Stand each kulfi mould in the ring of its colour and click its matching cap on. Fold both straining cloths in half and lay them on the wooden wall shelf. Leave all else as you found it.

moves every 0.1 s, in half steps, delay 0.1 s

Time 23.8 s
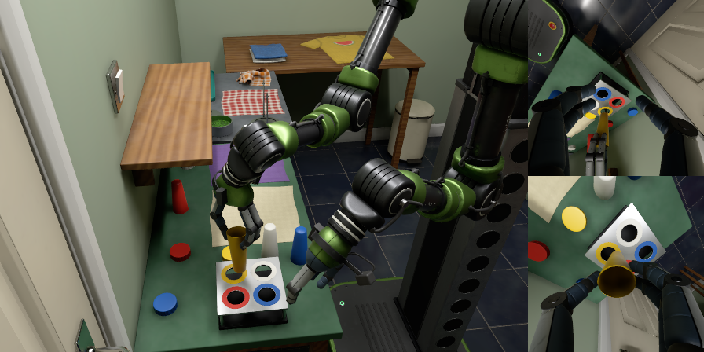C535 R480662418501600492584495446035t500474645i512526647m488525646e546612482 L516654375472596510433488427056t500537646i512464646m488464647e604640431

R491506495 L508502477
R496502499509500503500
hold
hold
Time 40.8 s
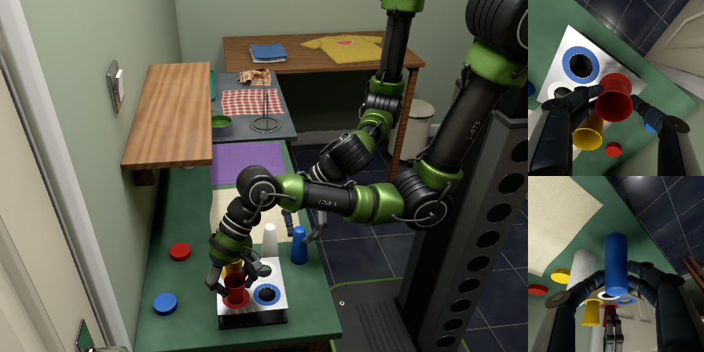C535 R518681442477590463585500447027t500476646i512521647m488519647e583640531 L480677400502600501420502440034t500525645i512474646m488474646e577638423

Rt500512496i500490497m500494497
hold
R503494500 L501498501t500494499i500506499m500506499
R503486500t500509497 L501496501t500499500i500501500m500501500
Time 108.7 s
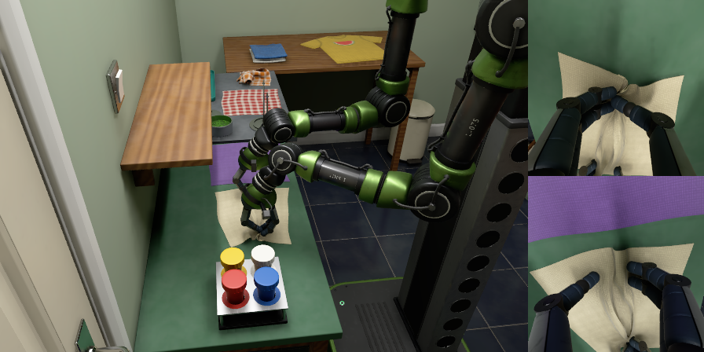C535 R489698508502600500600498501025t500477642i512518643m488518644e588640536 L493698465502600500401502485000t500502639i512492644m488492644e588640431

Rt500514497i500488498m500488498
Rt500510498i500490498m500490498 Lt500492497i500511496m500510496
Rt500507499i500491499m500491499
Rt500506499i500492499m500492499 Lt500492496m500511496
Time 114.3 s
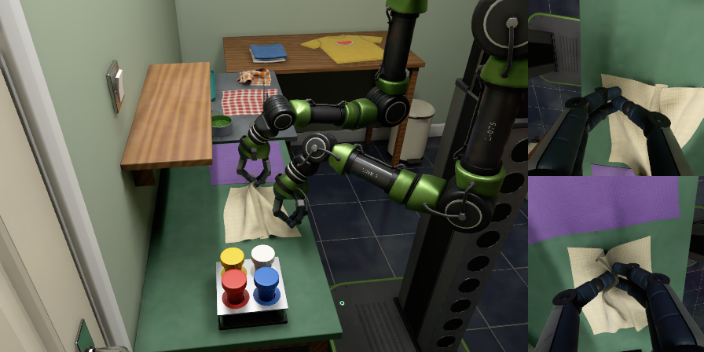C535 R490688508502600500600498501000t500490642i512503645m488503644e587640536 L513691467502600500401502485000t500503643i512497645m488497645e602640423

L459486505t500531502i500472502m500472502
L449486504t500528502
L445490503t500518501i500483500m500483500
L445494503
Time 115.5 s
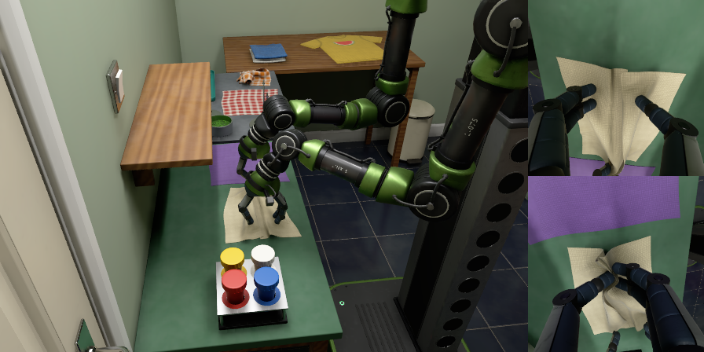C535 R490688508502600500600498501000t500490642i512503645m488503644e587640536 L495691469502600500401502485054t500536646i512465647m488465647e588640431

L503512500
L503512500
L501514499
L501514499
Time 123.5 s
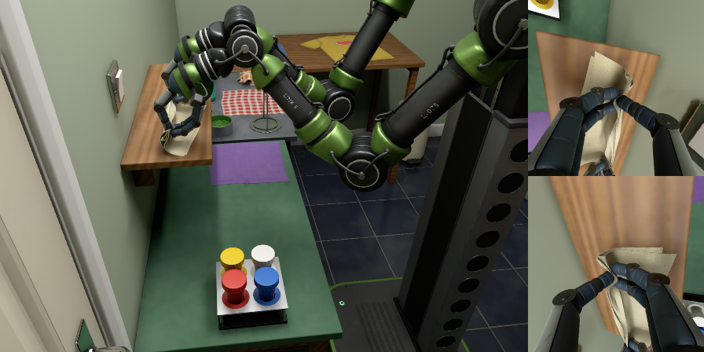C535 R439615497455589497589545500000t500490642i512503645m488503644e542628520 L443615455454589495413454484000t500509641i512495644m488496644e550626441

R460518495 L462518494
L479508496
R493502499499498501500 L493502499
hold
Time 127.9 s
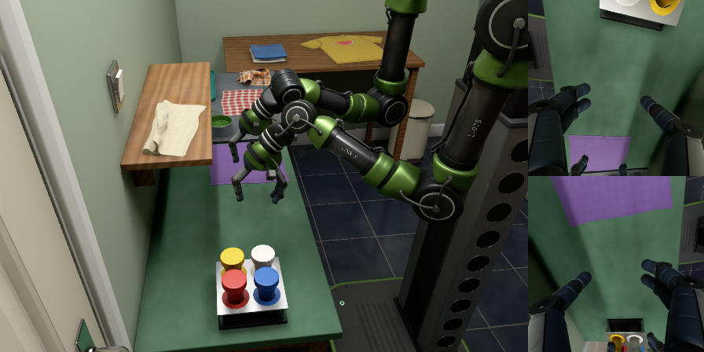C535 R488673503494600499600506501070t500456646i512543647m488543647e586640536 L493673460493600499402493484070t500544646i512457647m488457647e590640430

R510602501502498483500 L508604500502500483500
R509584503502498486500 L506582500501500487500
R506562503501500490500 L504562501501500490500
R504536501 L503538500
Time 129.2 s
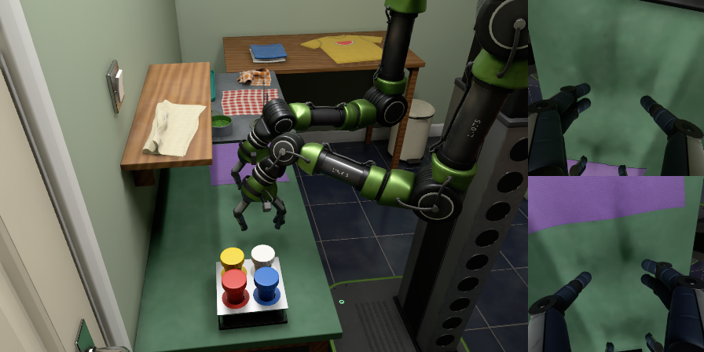C535 R489688508502600501600498502070t500456646i512543647m488543647e585640542 L493689465502600501401502483070t500544646i512457647m488457647e589640436

B499450499
B499442499
B500437499
B499435499
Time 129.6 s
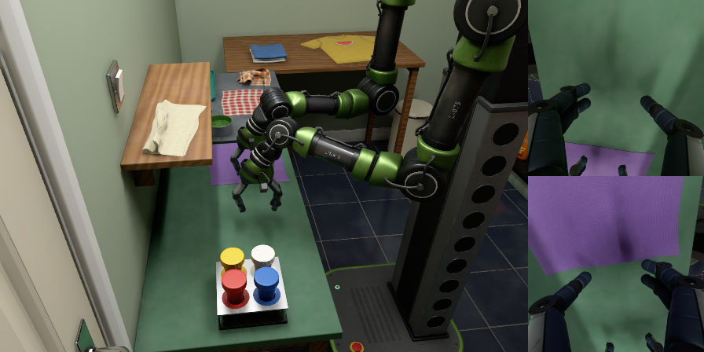C535 R487689530502600500600498501070t500456646i512543647m488543647e583640565 L491688487502600500401502484070t500544646i512457647m488457647e586640459

B499435499
B499437498
B499441499
B499447499
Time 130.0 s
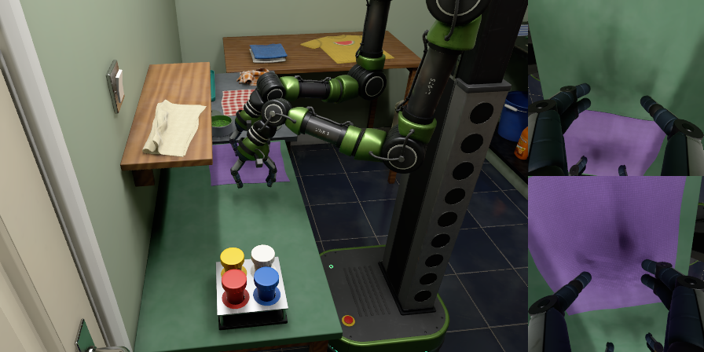C535 R484689560502600500600498501070t500456646i512543647m488543647e581640592 L488689517502600500401502484070t500544646i512457647m488457647e584640486

B499456499
B500466499
B500477500
B500489500
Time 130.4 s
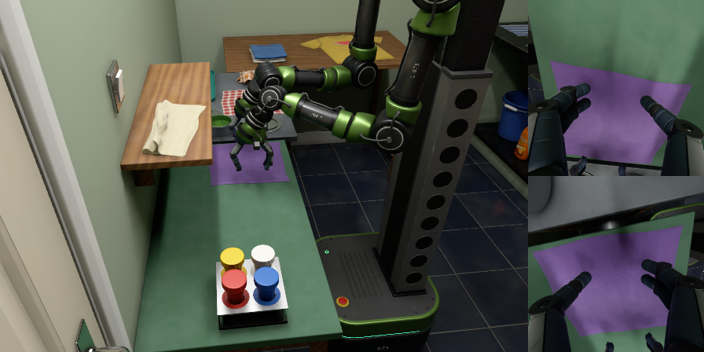C535 R483689575502600500600498501070t500456646i512543647m488543647e579640607 L486688532502600500401502484070t500544646i512457647m488457647e582640501

hold
hold
hold
hold
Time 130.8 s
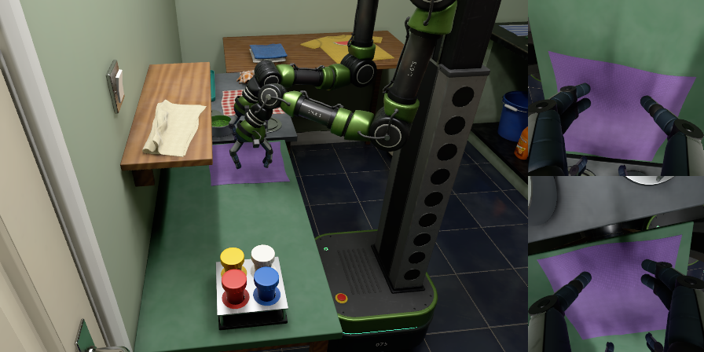C535 R483688576502600500600498501070t500456646i512543647m488543647e579640608 L486689533502600500401502484070t500544646i512457647m488457647e582640501

hold
hold
hold
hold
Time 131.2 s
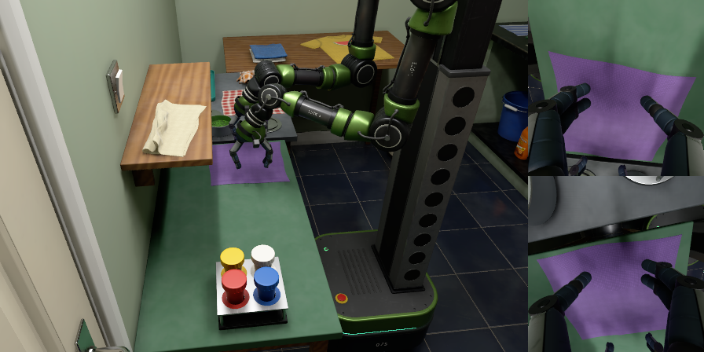C535 R483689576502600500600498501070t500456646i512543647m488543647e579640608 L486689533502600500401502484070t500544646i512457647m488457647e582640502

hold
R500512497 L500514497
R497528497 L497530494
R497540497 L497542494
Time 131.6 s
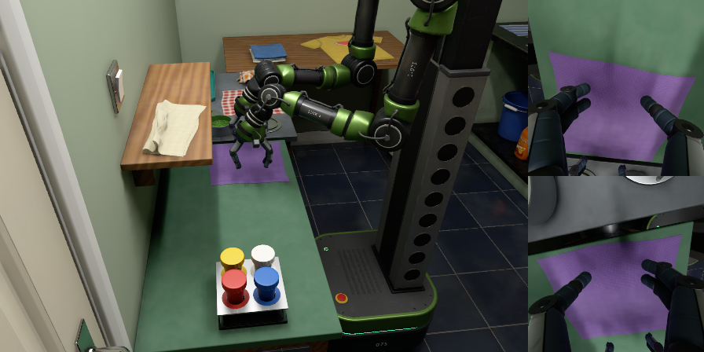C535 R483690576502600500600498501070t500456646i512543647m488543647e579640608 L486690533502600500401502484070t500544646i512457647m488457647e582640502

R499542499 L500544497
R501536499 L500536500
R503526500 L503528500
R503514500
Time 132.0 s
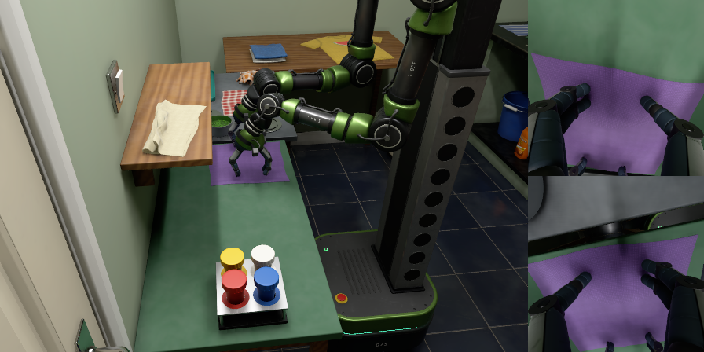C535 R482697576502600500600498501070t500456646i512543647m488543647e579640608 L486697533502600500401502484070t500543645i512457647m488457647e582640502

L503508500t500501500
R503508500
hold
hold
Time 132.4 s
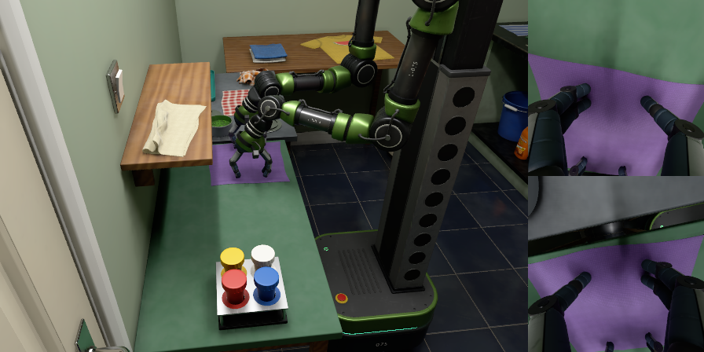C535 R482697576501600500600499501070t500456645i512543647m488543647e579640608 L486697533501600500401501484070t500544645i512457647m488457647e582640502

Rt500505500i500495500m500495500 Lt500495500i500505500m500505500
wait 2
Rt500501500i500495500 Lt500495500
Ri500495500m500495500
Ri500495500m500499500 Lt500499500i500501500m500501500
Rt500501500i500495500 Lt500491500i500507500m500507500
Lt500482498i500513499m500513499
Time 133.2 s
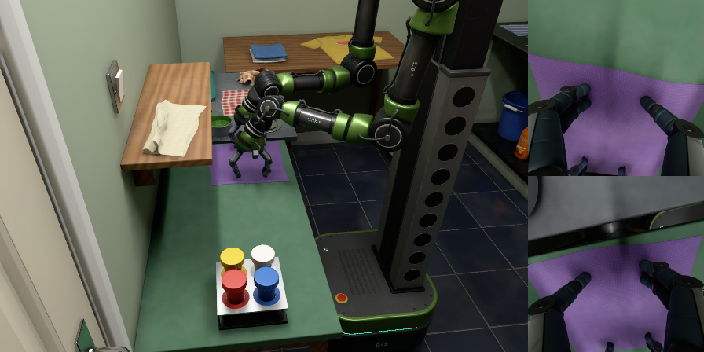C535 R482697576501600500600499501068t500456645i512540647m488542647e579640608 L486697533501600500401501484066t500541645i512458647m488458647e582640502

Ri500495500 Lt500475496i500519498m500519498
Ri500499500 Lt500477495i500519497m500519497
Rt500510499i500493499m500493499 Lt500482495i500520497m500521497
Rt500519498i500486498m500486499 Lt500487497i500517497m500520497
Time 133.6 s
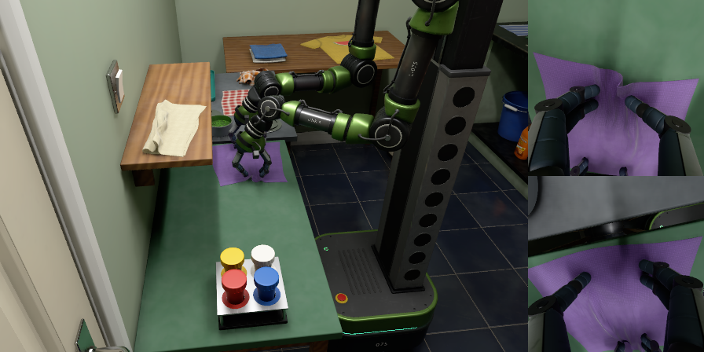C535 R482697576501600500600499501067t500456645i512539646m488541646e579640608 L486698533502600500401502484025t500516641i512476644m488473645e582640502

Rt500525496i500481497m500482498 Lt500490498i500514498m500517497
Rt500524495i500482497m500483497 Lt500492498i500511498m500513497
Rt500519495i500485497m500481496 Lt500493498i500510498m500510498
Rt500512497i500488498m500481497 Lt500493499i500508499m500508499
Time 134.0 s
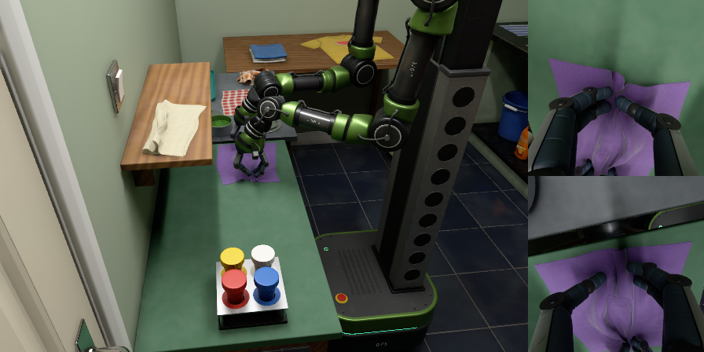C535 R482698576502600500600498501017t500485639i512517643m488521643e579640608 L486698533502600500401502484000t500506639i512490642m488490642e582640502

Rt500509499i500489499m500486498 Lt500494499i500507499m500507499
Rt500507500i500491499m500489499 Lt500493498i500508498m500508498
Rt500507499i500491499m500490499 Lt500492497i500509498m500509498
Rt500508498i500490497m500491498 Li500509497
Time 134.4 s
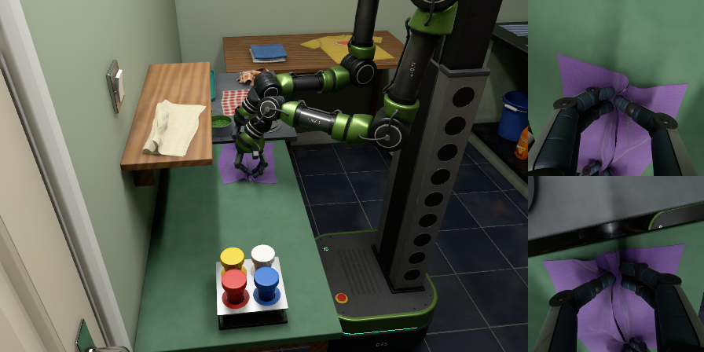C535 R482698576502600500600498501003t500491640i512511644m488511643e579640608 L486698533502600500401502484000t500506640i512491644m488491643e582640502

Rt500509497i500489497m500490497 Lt500491496i500509497m500509497
Rt500507498i500491498m500492498 Lt500490496i500510497m500509497
Rt500507498
Rt500508497i500490496m500492497 Li500510496m500510496
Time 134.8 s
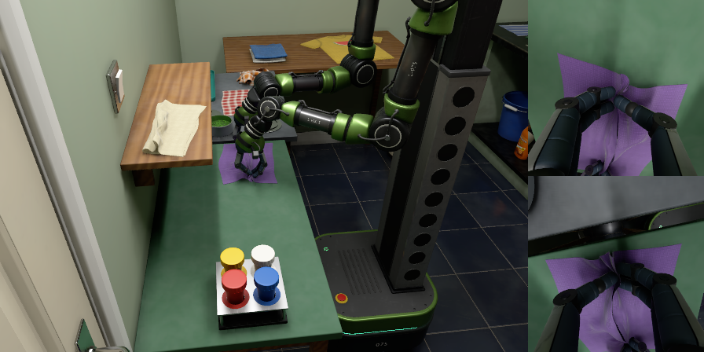C535 R482698576502600500600498501000t500493640i512508644m488508643e579640608 L486698533502600500401502484000t500505641i512491644m488492644e582640502

Rt500509496i500489496m500491497 Lt500489495
R500500500 L501502499i500511496
R500494500 L501496499
R500488500t500510496m500491496 L501490499m500511496
R501476501m500491496 L501476499t500489495
R503462500i500489495m500491496 L503462500t500489495
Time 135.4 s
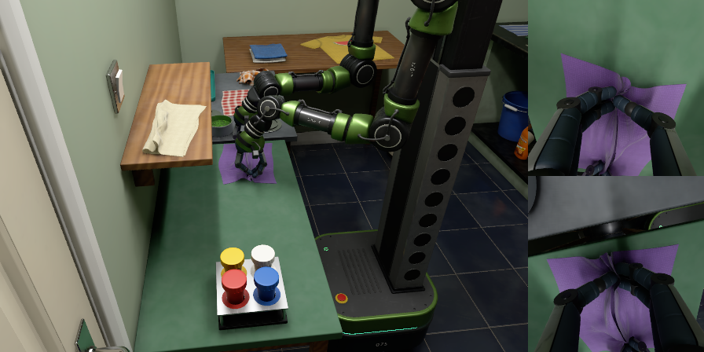C535 R482697576502600500600498501000t500494641i512507644m488507644e579640608 L486697533502600500401502484000t500505641i512493644m488492644e582640502

R504452501t500511495m500490496 L503452500t500488494i500510495m500511495
R503448500 L504450498i500511495
R501462501 L503462500
R500478500i500488495
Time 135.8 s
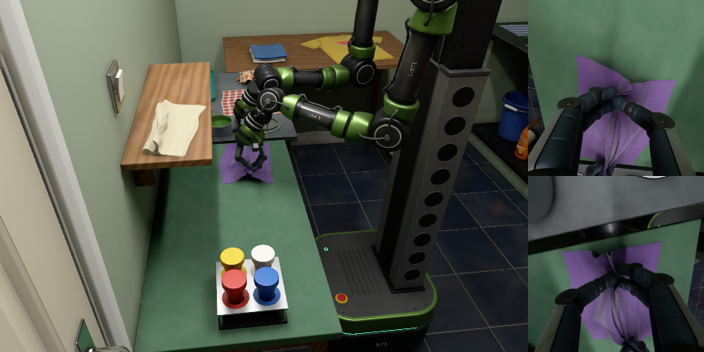C535 R482689576502600500600498501000t500494641i512507644m488507644e579640608 L486689533502600500401502484000t500504641i512493644m488492644e582640502

hold
Rm500490496 L501498499
hold
R503498500t500512495
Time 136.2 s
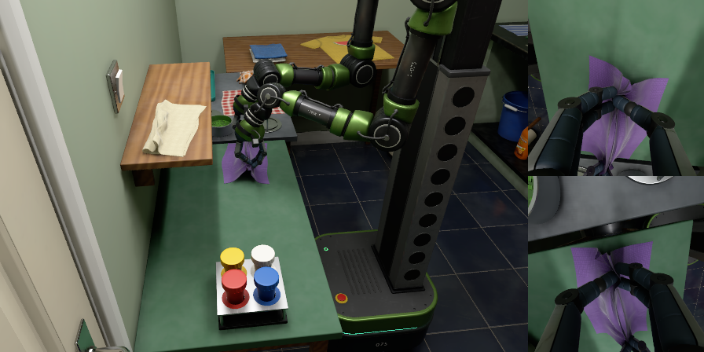C535 R482687576502600500600498501000t500494641i512507645m488507644e579640607 L486688533502600500401502484000t500504641i512493644m488492644e582640502

R500484500500500503500 L501484499500500503500
R497462500499500504500m500489495 L497462497
R491430497499498507500t500512494i500487494 L493428496499500507500
R489402495499498510500 L489400495499500510500
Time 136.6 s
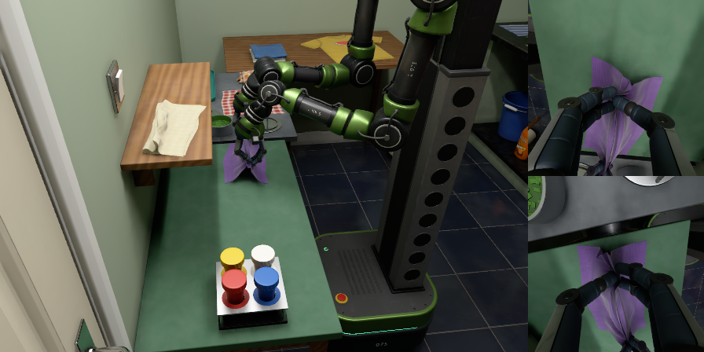C535 R481682575500600500600500501000t500494642i512507645m488507645e578640607 L485682532500600500401500484000t500504641i512493644m488492644e581640502

R486382492499500513500 L487380493499498513500
R484372491499500516500 L486372495499498516500
R481366491499502516500 L486368492498498517500
R481366491499502518500 L487366493498498517500
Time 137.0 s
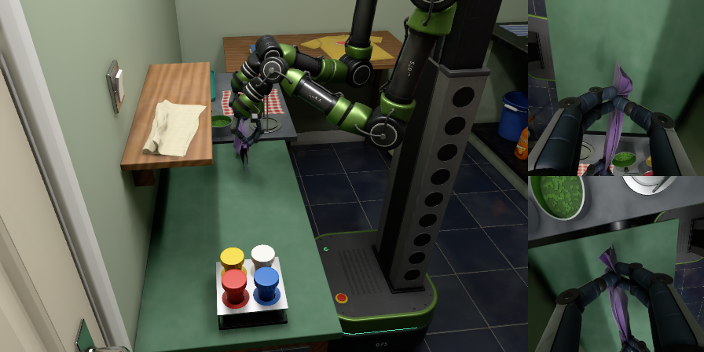C535 R478661574491600499600509501000t500494642i512507645m488507644e574640606 L482661531491600499402491484000t500504641i512493644m488492644e578639503

R484364491499502518500 L487364493498498517500
R487366490499502518500 L487364493498498517500
R487366490499502516500 L487366493498498517500
R487366490499502516500 L490368493498500517500
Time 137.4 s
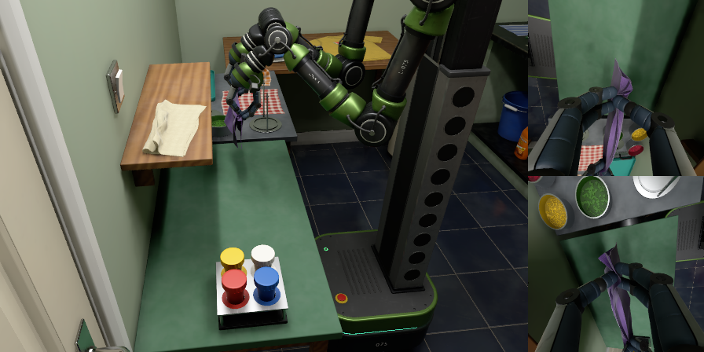C535 R475637572480598498598520500000t500494642i512507645m488507644e565639601 L479637530481598498403481483000t500504641i512493644m488492644e571638507

R481368491499504516500 L484370493499500516500
R476372491500504517500 L476372494499500516500
R457386490499504518500 L457384493498498517500
R439402489499502518500 L439400492498498520500
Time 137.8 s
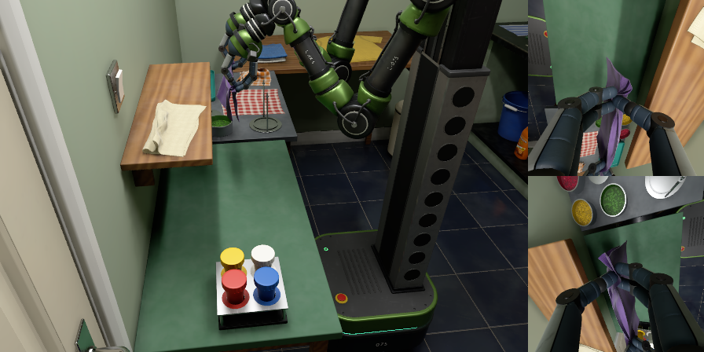C535 R470615571471596499596529498000t500494642i512507645m488506644e551635594 L474615529471596497406471483000t500504641i512493644m488492644e558633512

R419428489498500520500 L419430489498500520500
R406454488499498518500 L405456487498500520500
R401486489499498518500 L402486487498500517500
R402508487499498516500 L402506487498500514500
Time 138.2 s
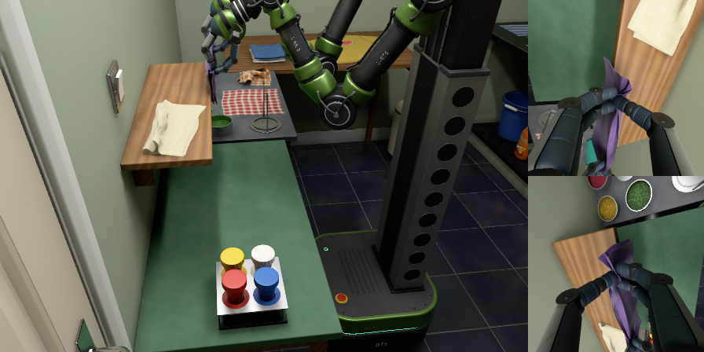C535 R454606569461592498592539498000t500494642i512507645m488506644e540630590 L458606527461592496410461483000t500504641i512493644m488492644e548629514

R406524488499498513500 L406522488499500513500
R411532490499496510500 L411532490499500510500
R415536491500496508500 L416536490500500508500
R421536491499496507500 L421538491499500507500
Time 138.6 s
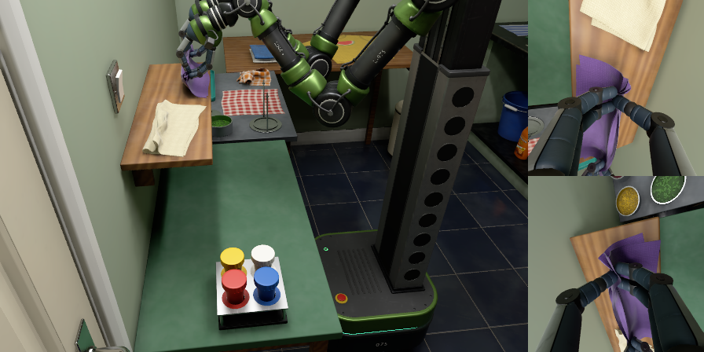C535 R438611567455589497590545499000t500494642i512507645m488506644e536628591 L442610525456590495412456483000t500504641i512493644m488492644e544627512

R426536491500496506500 L425536492
R430534492499496504500 L430534492
R443526493 L442526492500500503500
R457520495499496501500 L456520494
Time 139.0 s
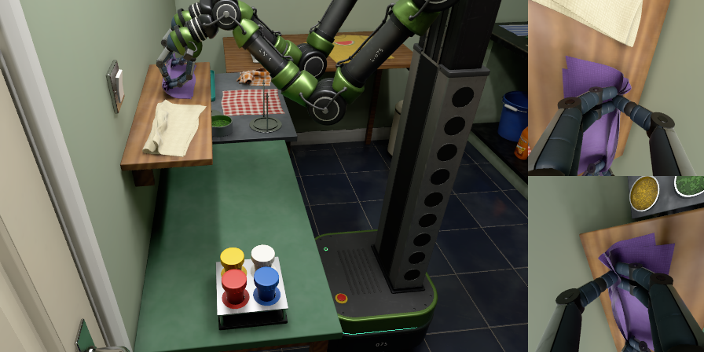C535 R425617565454589496589546501000t500494642i512507645m488506644e532626591 L429617524454589494413454483000t500504641i512493644m488492644e540624511

R474510498 L474508498
L490504499
hold
hold
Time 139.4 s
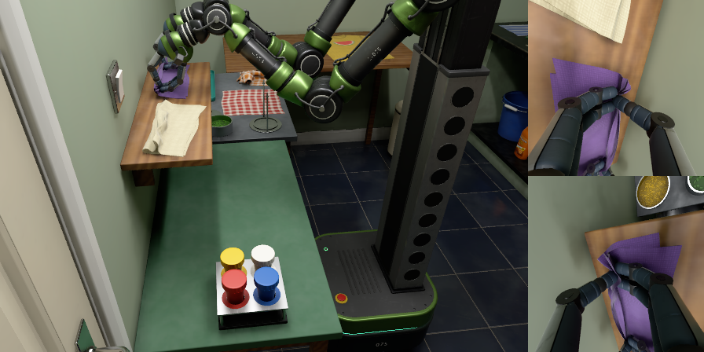C535 R421618565453588495588547502000t500494642i512507645m488506644e531625591 L426618523454588495413453483000t500504641i512493644m488493644e538623511

hold
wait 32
R500498500 L501498499t500489495i500510496
R499496499t500503498i500496497m500498498 L500496500t500498498i500502498m500503498
R496494499t500487503i500511501m500512502 L499496499t500514503i500488501m500489501
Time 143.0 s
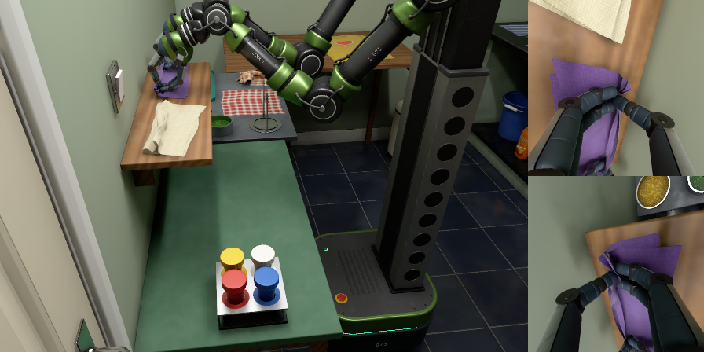C535 R421618565453588495588547502000t500494642i512507645m488507644e531625591 L426618523454588495413453483000t500504641i512493645m488492644e538623511

R497492500t500478504i500520502m500521503 L499494499t500524504i500480502m500481502
R499490499t500478503i500520502m500520502 L500490500t500523504i500481502m500480502
R503484500m500512501 L503482500m500488501
R507476498t500495500i500507500m500506500 L507474501i500493501
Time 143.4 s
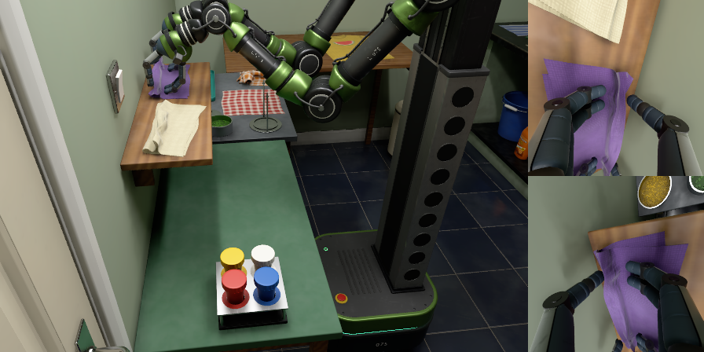C535 R420616565454588495588547502039t500471645i512526646m488527647e530625591 L425616523454588495413453483038t500528645i512474646m488473646e537622511

R513466501m500502500 L513466501
R526456502i500501500 L526458502i500499500
R543452505 L543454505
R564454508497504500500 L564454505
